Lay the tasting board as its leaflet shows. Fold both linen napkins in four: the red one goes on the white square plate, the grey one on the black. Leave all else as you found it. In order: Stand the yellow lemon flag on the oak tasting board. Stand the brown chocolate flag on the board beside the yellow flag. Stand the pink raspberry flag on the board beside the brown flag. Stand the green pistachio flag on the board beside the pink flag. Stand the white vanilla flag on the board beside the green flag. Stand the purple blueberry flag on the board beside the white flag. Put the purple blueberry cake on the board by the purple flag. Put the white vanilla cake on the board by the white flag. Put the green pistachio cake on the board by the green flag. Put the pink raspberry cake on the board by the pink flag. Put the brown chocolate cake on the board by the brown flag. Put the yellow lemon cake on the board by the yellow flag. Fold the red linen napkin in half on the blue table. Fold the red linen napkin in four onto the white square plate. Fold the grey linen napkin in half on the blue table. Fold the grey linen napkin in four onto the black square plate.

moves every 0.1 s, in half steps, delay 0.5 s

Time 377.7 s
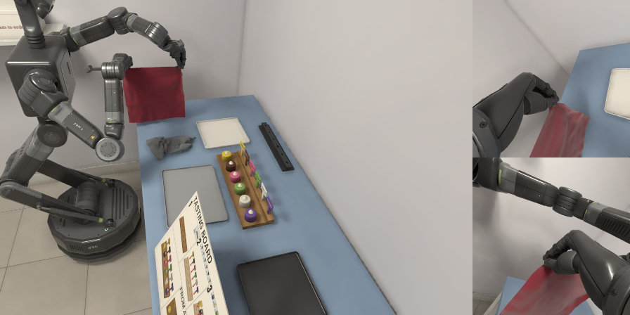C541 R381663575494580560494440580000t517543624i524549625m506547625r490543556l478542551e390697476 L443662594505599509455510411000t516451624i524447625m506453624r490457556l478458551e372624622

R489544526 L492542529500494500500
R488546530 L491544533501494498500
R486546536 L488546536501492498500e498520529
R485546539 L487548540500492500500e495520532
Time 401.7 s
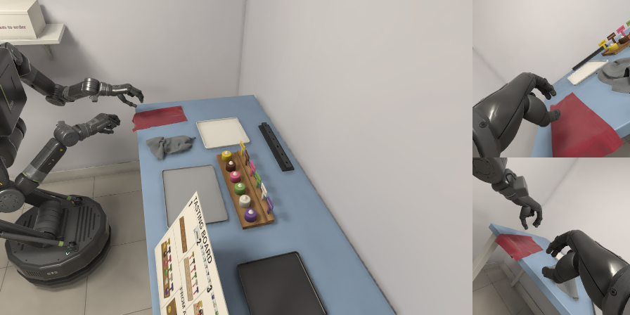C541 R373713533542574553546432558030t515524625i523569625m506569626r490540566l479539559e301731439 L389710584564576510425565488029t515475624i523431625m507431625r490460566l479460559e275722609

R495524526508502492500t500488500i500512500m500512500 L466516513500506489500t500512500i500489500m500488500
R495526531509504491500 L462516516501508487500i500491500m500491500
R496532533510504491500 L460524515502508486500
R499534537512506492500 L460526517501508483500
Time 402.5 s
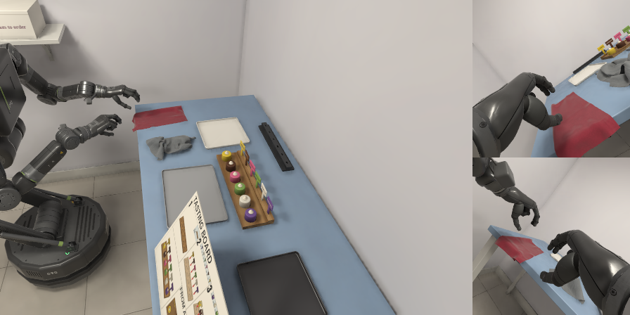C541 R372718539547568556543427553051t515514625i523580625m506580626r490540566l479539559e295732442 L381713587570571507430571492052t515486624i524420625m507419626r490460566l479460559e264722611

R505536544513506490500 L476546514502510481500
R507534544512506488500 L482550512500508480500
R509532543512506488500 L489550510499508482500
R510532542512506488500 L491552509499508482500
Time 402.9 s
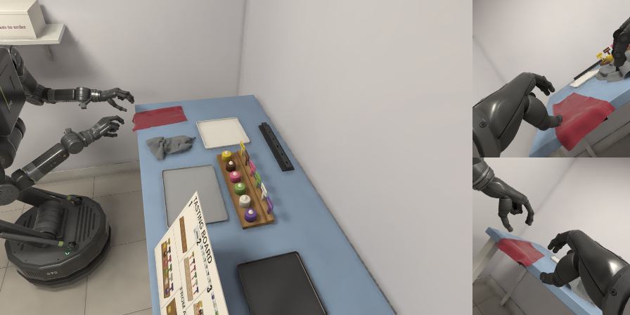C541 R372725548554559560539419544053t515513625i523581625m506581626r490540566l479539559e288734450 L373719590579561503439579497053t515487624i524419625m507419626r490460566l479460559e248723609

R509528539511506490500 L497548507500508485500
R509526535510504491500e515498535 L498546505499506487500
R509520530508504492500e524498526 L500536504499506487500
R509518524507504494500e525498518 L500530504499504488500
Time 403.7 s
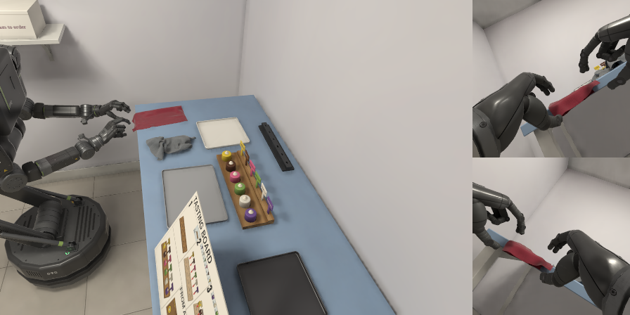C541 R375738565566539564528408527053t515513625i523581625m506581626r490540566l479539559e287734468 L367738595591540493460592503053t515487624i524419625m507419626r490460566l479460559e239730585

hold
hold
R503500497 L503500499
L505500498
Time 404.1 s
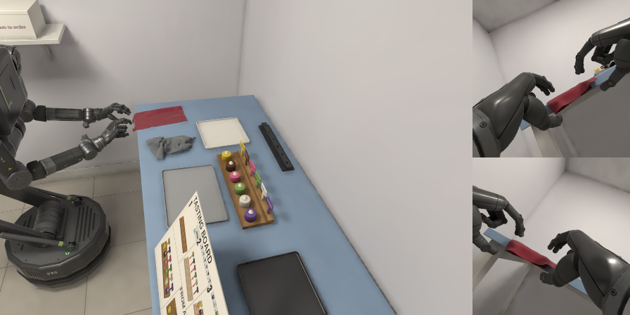C541 R376739568568536564527407525053t515513625i523581625m506581626r490540566l479539559e290734470 L367741595593536491464593504053t515487624i524419625m507419626r490460566l479460559e242732583

R503500497
hold
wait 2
R511500509 L511500500t500502501i500498500m500498500
R521502522e530496516 L521502503
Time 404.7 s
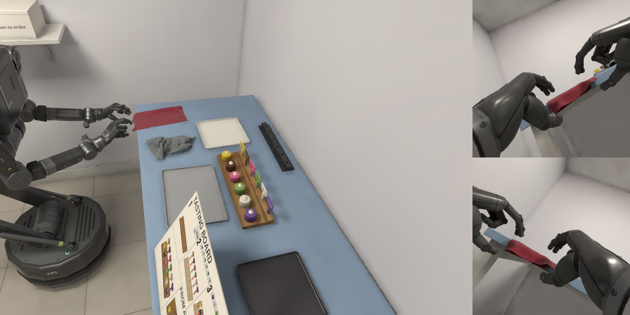C541 R376739568568537564527407525053t515513625i523581625m506581626r490540566l479539559e291734470 L367741595593536491464593504053t515487624i524419625m507419626r490460566l479460559e242732583

R526502529e540494518 L529502504t500504500i500496500m500496500
R525502527e539494515 L529502504
R523500517e532494512 L531498503
R520498509e528494506 L531498503
R520498504e524496504 L531496503
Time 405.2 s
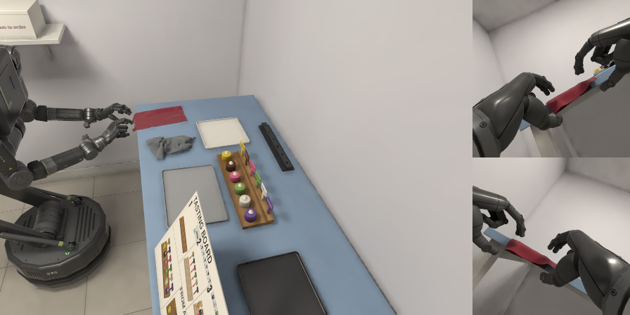C541 R377739569568536564527407525053t515513625i523581625m506581626r490540566l479539559e291734471 L368741595593536491464593504056t515489624i524418625m507418626r490460566l479460559e243732583

R520496504e523496503 L529496504t500498500i500501500m500501500
R512494503e513498499 L516492503
R503488499e506500496 L504488502t500497500i500503500m500503500
R497488497e501500494 L496488498t501492500i500504500m500503499r500500499
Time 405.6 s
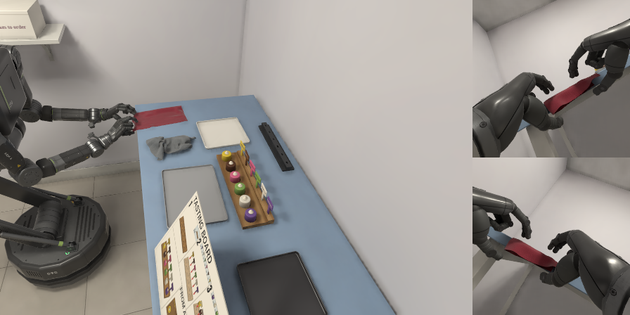C541 R382740574568537564527407525053t515513625i523581625m506581626r490540566l479539559e299733474 L375742596593536491464593504062t515492624i524415625m507415625r490460566l479460559e249732584

R497488497t500502500i500498500m500497500e500500496 L495488498t500498500i500502500m500502500r499500500
R497490497t501507499m500497499r500500499e501500494 L495490498t500496500i500503500m500503500
R497494497t500504500m500498500e501502494 L493492497t500486498i500508499m499508499r500499498l500500498
R495496496t500504500i500498500m500498500e501502494 L493490497t500497500i500504500m500504500r500499500l500501501
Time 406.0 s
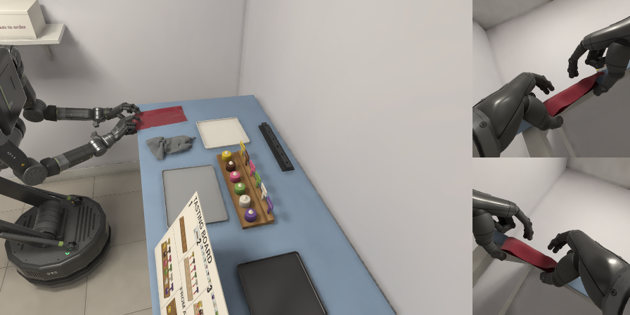C541 R385739575568537564527407525053t515513625i523581625m506581626r490540566l479539559e304732474 L379741597593536491464593504060t515490624i524416625m507416626r490460566l479460559e254732586

R495498496t501513498i500493499m500493499r500500498l500500498e501502494 L493490497t500495500i500503500m500503500l500501500
R497496497t500503500i500495500m500496500r500500501l500499500e503500493 L492492499t501487497i499508499m500508498r500500498l501500499
R497496497t500502500i500498500m500498500r500500501l500500501e503500493 L492492499t500498500i500504500m500504500r500500501l501500500
R497496497t500511498i500494500m500494499r500500499l500500499e503500493 L492494499t500501500i500501500m500501500r500500501
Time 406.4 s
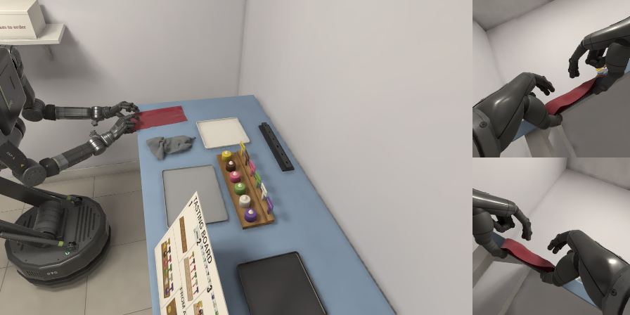C541 R384737574568537564527407525047t515517624i523579625m506579625r490540566l479539559e304732473 L378739597593536491464593504050t515485624i524420625m507420625r490460566l479460559e252732586

R495498496t500502500i500496500m500496500r499500500l500500501e501500492 L493496497t500494500i500503500m500503500r500500499l500500499
R496498494i500496500m500496500r500500501l500500501 L491498496t500501501i500503501m500503501r500500501l500500501
R496498494t500503500i500498500m500498500r500501500l501500500 L490496498t500495500i500503500m500503500r500500499l500499500
Rt501516496i499493499m500493498r500500497l500500498 L490496498t499502501i501500500m500500501r500500501l500500501
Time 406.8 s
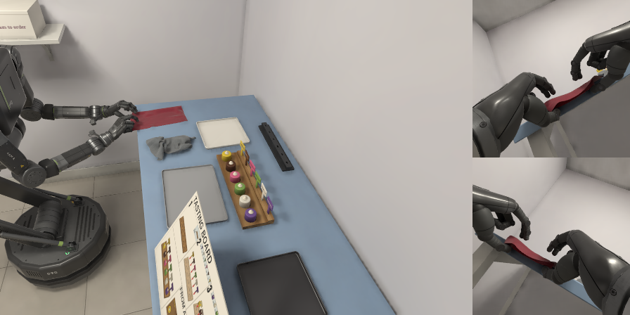C541 R384737574568537564527407525035t516524624i523574625m506574625r490540566l479539559e304732472 L376737597593536491464593504028t516472623i523428624m506428624r490459564l479461558e250732587

R497498497t500501500i500497500m500497500r500500501l501500500 L490496498t500498500i501505500m500504500
R495498496t499497501i501497500m500497501r500500501l500500501 L490498498i500504500
R496498494t500497501i501500500m500501501l500500501 L490498498t500498500i500504500m500505500
Rt501512497i499494499m500495498r500500498l500500498 Lt500494499i499502499m500503499r500500499
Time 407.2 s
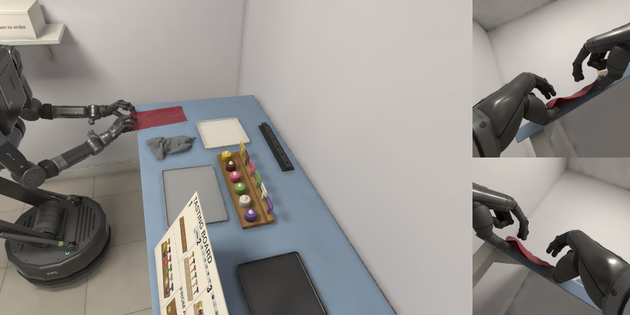C541 R383736573568537564527407525027t515527624i523569625m506569625r490540566l479539560e304732470 L374737597593536491464593504026t515472624i523431625m506431625r490460566l479461559e248732587

Rt500499500i500501500m500499500r500500501l500500501 Lt501483495i499507498m500507497r500500497l501499498
R501500498t501508498i499495499m500494499r500500499l500500499 Lt500499500i500501500m500501500r500500501l501500500
Rt499493502i501501501m500501501r500500501l500500501 Lt501494498i500504499m500505499r500500499l500500499
Rt500503500i500498500m500499500r500500499l500500499 Lt499510503i501497501m500497502r500500502l500500501
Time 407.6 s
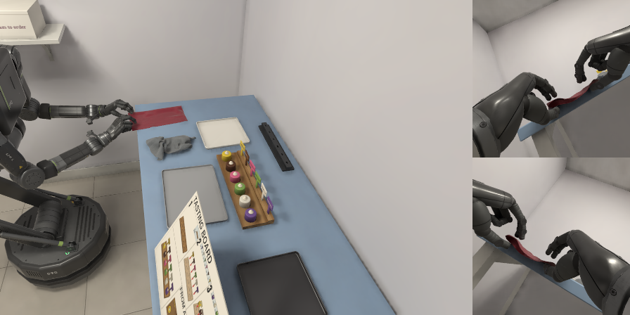C541 R381736573568537564527407525018t515531623i524565625m506565625r490540566l479539559e303733470 L372736597593536491464593504021t515470624i524435625m506434625r490460566l478461559e246731587

Rt499493502i501502501m500503501r500500501l500500501 Lr500500501l500500501
Rm500502501
R500498500
Ri500501500
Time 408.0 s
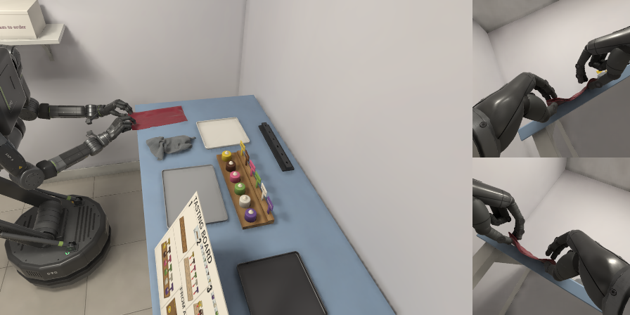C541 R381736572568537564527407525008t516538622i523561624m506560624r490540565l479539559e303733469 L371736597593536491464593504008t516462622i523439624m506439624r490460565l479461559e245731586

hold
hold
Rt500505500i500495500m500495500 Lt500494500i500504500m500505500
hold
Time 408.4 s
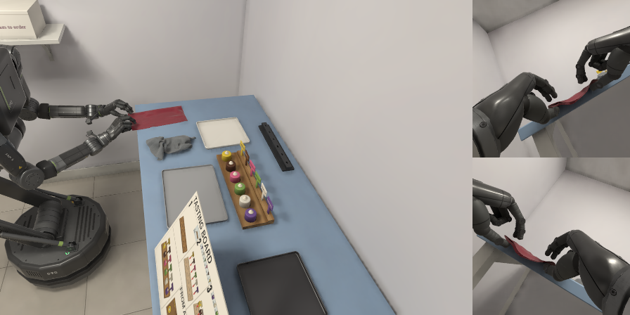C541 R381736572568537564527407525016t515532624i524563625m506563625r490540566l478539560e303733469 L371736597593536491464593504018t515469624i524437625m506437625r490460566l479461559e245731586

Ri500495500m500495500 Lt500495500i500504500m500505500
Rt500504500i500495500m500495500 L501498498t500495500i500504500m500505500
Rt500504500i500495500m500495500 Lt500495500i500504500m500505500
Rt500504500i500495500m500495500 Lt500495500i500504500m500505500
Rt500504500i500494500m500495500 Lt500495500i500504500m500505500
Rt500504500i499494500m500495500 Lt500494500i500504501m500506500
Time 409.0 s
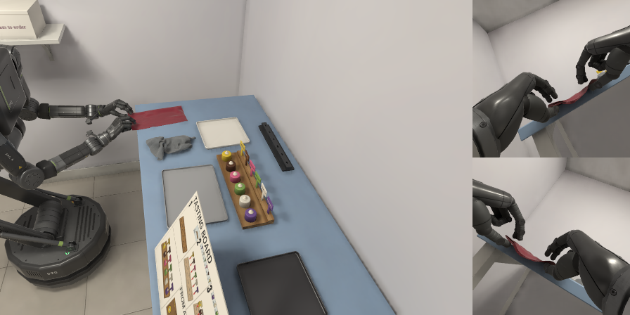C541 R381736573568537564527407525010t515534624i524560625m506560625r490540566l478539560e303733469 L371736597593536491464593504011t515466625i524440625m506440625r490460566l479461559e245731586

Rt500506500i499494498m500494499 Li499505500m500507499
Ri499496499m500496499 Li499507498
Rt502517494i498492497m499491495r500500499l501500499 Lt501488496i498506498m499507496
Rt504530486i495486494m498485491r500500497l501500497 Lt502473490i497513495m498515492r500500497l500500498
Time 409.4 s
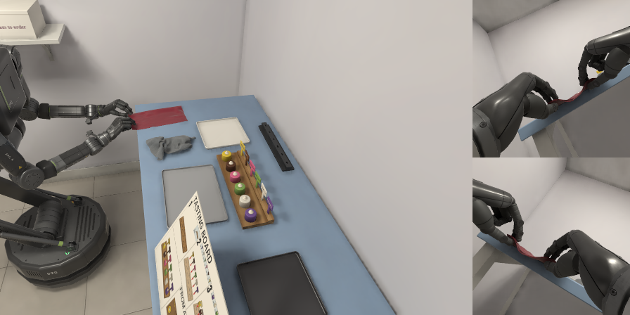C541 R381736573568537564527407525000t515538624i524554626m506554626r490540566l478539560e303733469 L371736597593536491464593504000t515460625i524444625m506446626r490460566l479461559e245731586

Rt506539479i493481491m497480487 Lt504461482i494518492m497521488l501500497
Rt506538480r500500497l501500497 Lt505458479i493519491m498522487r500500497
Rr500500497 Lr500500497l501499497
Rr500500497l501500498 Lt505459479r500500497
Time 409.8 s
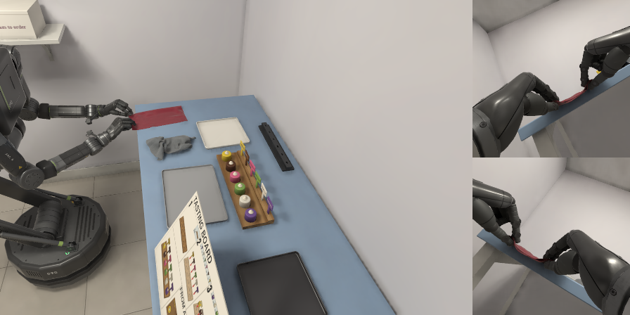C541 R381736573568537564527407525000t514538626i524550626m507552627r490540566l478539560e303733469 L371736597593536491464593504000t515461626i524448626m507448628r490460566l479461559e245731586

Ri494484492r500500497l500500498 Lr500500497l500500498
R502498496r500500497l500500498 Lr500500497l500500498
Rl500500498 L500498500l500500498
Rr500501498l500501498 Lr500499498l500499498
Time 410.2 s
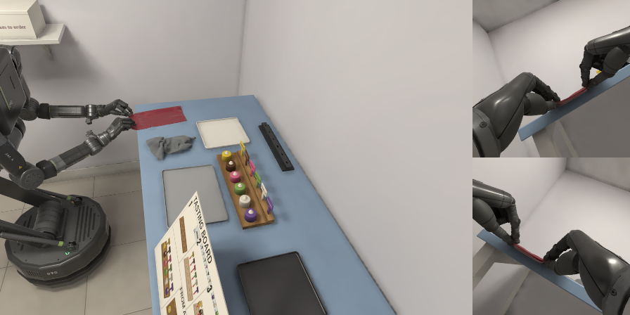C541 R381736573568537564527407525000t514540625i524548625m507551626r490540563l479539557e303733469 L371736597593536491464593504000t515459626i526450626m506448627r490460563l479461557e245731586

Lr500499498
Rr499501499l500501499 Ll500499499
R501498498r499501499l500501499 Lr499499499l500499499
hold
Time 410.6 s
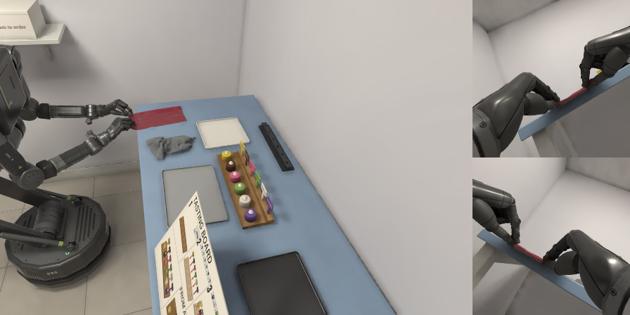C541 R381736573568536564527407525000t514540625i524548625m507551626r491540559l479539554e303733469 L371736597593536491464593504000t515458626i526450626m506448627r490460559l479460554e245731586

Rr500501499l500501499 Lr500499499
Rr500501499 Lr500498499
Rr500502499
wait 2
Re521498487
Re538496478
Re546492475
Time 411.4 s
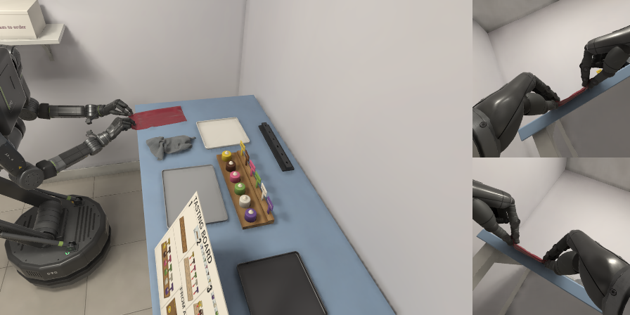C541 R381736573568537564527407525000t514540625i524548625m507551626r490543556l478542551e302733469 L371736597593536491464593504000t515458626i526450626m506448627r490457556l478458551e245731587

Re547488477
Re551486479
Re555482480
Re558480482
Re559476485
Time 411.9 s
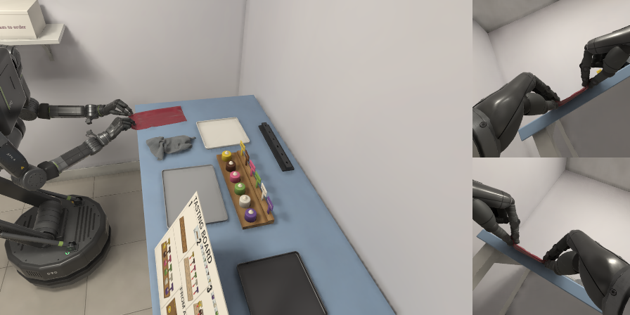C541 R381736573568536564527407525000t514540625i524548625m507551626r490543556l478542551e306732467 L371736597593536491464593504000t515458626i526450626m506448627r490457556l478458551e245731587

Re559472489
Re561468492
R505492498497500501500e546474494 L504490502501500503500
R511482500496500505500e525486493 L510478502501500507500
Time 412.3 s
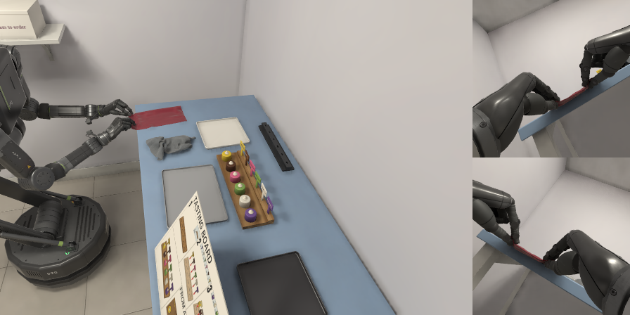C541 R381736573568536564527407525000t514540625i524548625m507551626r490543556l478542551e316730463 L371736597593536491464593504000t515458626i526450626m506448627r490457556l478458551e245731587

R515468505493498506500 L513466506500500509500
R517462505492498508500 L515462506500500511500
R520456504492498508500 L519458506501500512500
R524454506491496509500 L522452510502500510500
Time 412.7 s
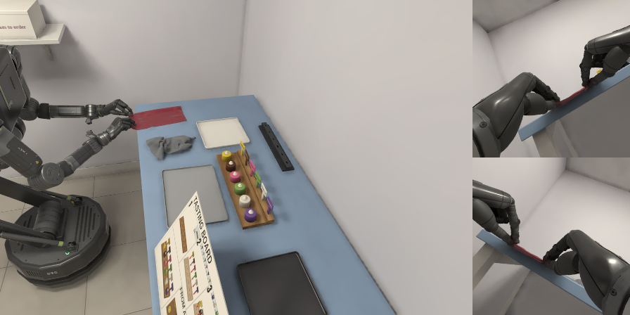C541 R381736573568536564527407525000t514540625i524548625m507551626r490543556l478542551e329724460 L371736597593536491464593504000t515458626i526450626m506448627r490457556l478458551e245731587

R527452508491496509500 L526452511502500510500
R529450509492498508500 L528452510502500510500
R529452509492498508500 L530454511502500510500
R529454509492498508500 L527454512500500509500
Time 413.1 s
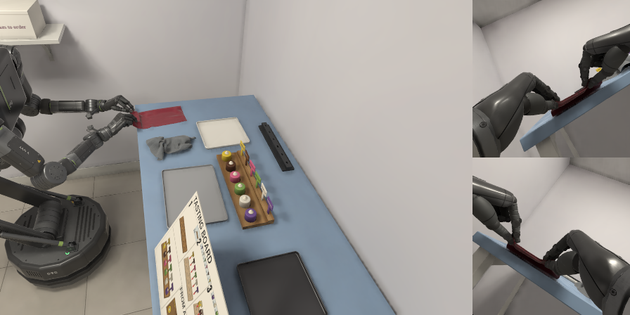C541 R384730574566542562531409529000t514540625i524548625m507551626r490543556l478542551e333722459 L374730598590542491458591504000t516458626i526450626m506448627r490457556l478458551e245729593

R529456509492498508500 L527456512500500511500
R527460508493498506500 L526460510501500512500
R524466506493498506500 L523464508502500510500
R522468505496498505500 L520468509502500510500
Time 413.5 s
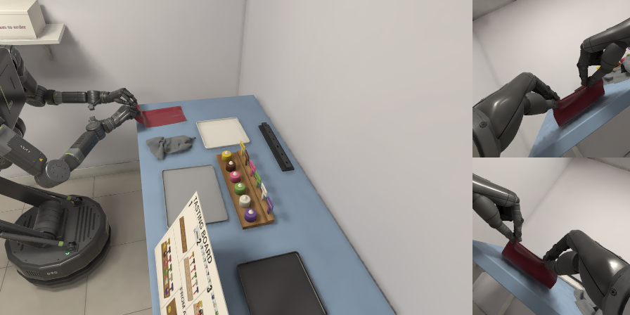C541 R389721576562550561536413535000t514540625i524548625m507551626r490543556l478542551e337719460 L379721600587549491452587505000t517456625i526448626m506450627r490457556l478458551e248724607

R514478502497498503500 L512480508501500507500
hold
hold
L498496499
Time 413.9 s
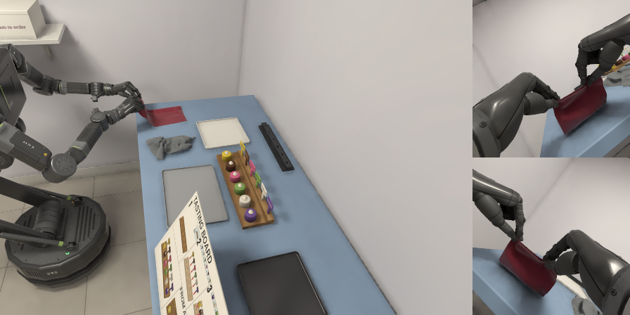C541 R395714578558556559539417540000t514540625i524548625m507551626r490543556l478542551e344712461 L385714602583555491445584505000t517455625i527448626m506450627r490457556l478458551e255715621

hold
hold
hold
L497496501
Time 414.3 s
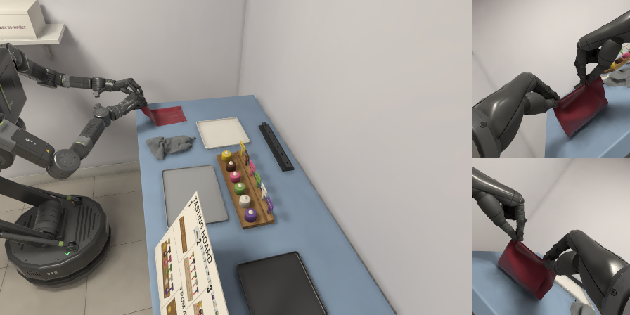C541 R397711579556559558541419542000t514540625i524548625m507551626r490543556l478542551e349708462 L387711603581558491442581506000t517455625i527448626m506450627r490457556l478458551e259708628

R499496497 L497496503 B501499500
R496496500 L493498506 B502497500
R494498504 L492498508 B502496500
R492498503 L490498509 B503494500
R489498506 L487496510 B504493500
R487498510 L485498513 B505492500
R486500511 L485496515 B505491500
R485498513 L481498518 B506490500
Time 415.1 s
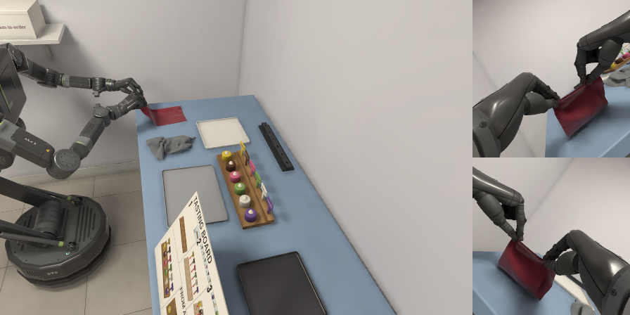C541 R397710579556559558540419542000t514540625i524548625m507551626r490543556l478542551e349708462 L387711604581558491442581506000t517455625i527448626m506450627r490457556l478458551e259708628

R483496514 L481498518 B506489500
R481496513 L480498520 B507489500
R479498517 L478498521 B507488500
R478498519 L477498523 B508487500
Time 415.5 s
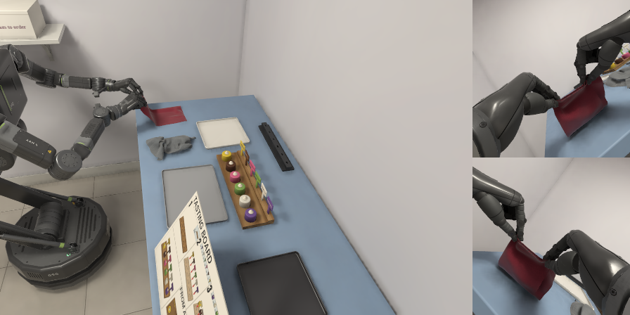C541 R397711579556559558541419542000t514540625i524548625m507551626r490543556l478542551e351708462 L387711603581558491442581506000t517455625i527448626m506450627r490457556l478458551e258707626

R478498519 L477498523 B508486500
R476496520 L474498524 B509485500
R476498520 L474496524 B509485500
R476498520 L473496525 B509485500
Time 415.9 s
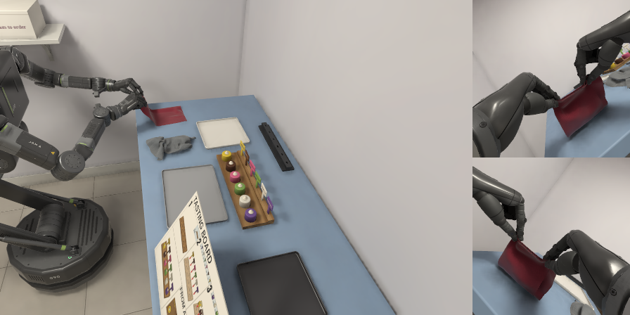C541 R397711579556559558540419542000t514540625i524548625m507551626r490543556l478542551e353709462 L387711603581558491442581506000t517455625i527448626m506450627r490457556l478458551e258706624

R475498522 L473498527 B509485500
R475498522 L473498525 B508486500
R475498522 L473498525 B508485500
R476496520 L473498525 B509485500
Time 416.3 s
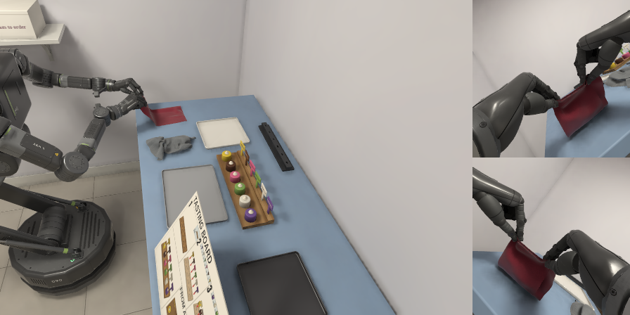C541 R397710579556559558541419542000t514540625i524548625m507551626r490543556l478542551e357710461 L387711603581558491442581506000t517455625i527448626m506450627r490457556l478458551e258704620

R477496518 L474498524 B509485500
R478498519 L477498523 B508486500
R478500519 L478498525 B508487500
R478498519 L477498523 B508488500
